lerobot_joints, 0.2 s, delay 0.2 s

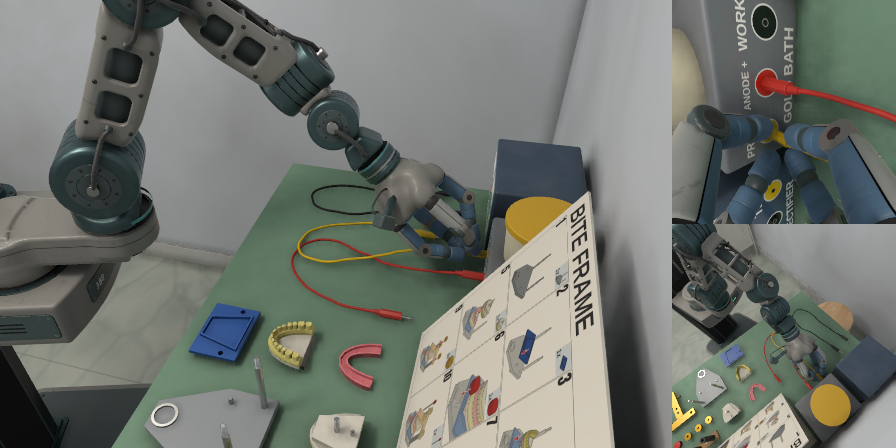R joints 0 -8 18 122 19 -4 -116, 729 -40 54, 70 -23 -68, -24 82 -52, 21, tips 0 -26 158, 14 0 159, 0 14 160, -18 0 157. Torso joints 523. Base. Camera 533 -683 607, 1 78 -62, 100 -3 -2
{"j1.pos": -0.1, "j2.pos": -7.7, "j3.pos": 17.6, "j4.pos": 122.5, "j5.pos": 19.0, "j6.pos": -3.9, "j7.pos": -115.6, "grip.pos": 13, "thumb_x.pos": 0.0, "thumb_y.pos": -26.4, "thumb_z.pos": 157.6, "index_x.pos": 13.9, "index_y.pos": 0.0, "index_z.pos": 159.4, "middle_x.pos": 0.0, "middle_y.pos": 14.0, "middle_z.pos": 159.5, "ring_x.pos": -17.7, "ring_y.pos": 0.0, "ring_z.pos": 157.4, "t1.pos": 523.4, "forward.pos": 0.0, "left.pos": 0.0, "turn_left.pos": 0.0}

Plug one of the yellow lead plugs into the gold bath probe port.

{"j1.pos": 0.4, "j2.pos": -7.5, "j3.pos": 19.4, "j4.pos": 120.2, "j5.pos": 18.6, "j6.pos": -4.1, "j7.pos": -116.1, "grip.pos": 4, "thumb_x.pos": 0.0, "thumb_y.pos": -26.7, "thumb_z.pos": 157.5, "index_x.pos": 2.9, "index_y.pos": 0.0, "index_z.pos": 154.4, "middle_x.pos": 0.0, "middle_y.pos": 2.4, "middle_z.pos": 154.2, "ring_x.pos": -17.6, "ring_y.pos": 0.0, "ring_z.pos": 157.5, "t1.pos": 523.3, "forward.pos": 0.2, "left.pos": 0.0, "turn_left.pos": 0.0}
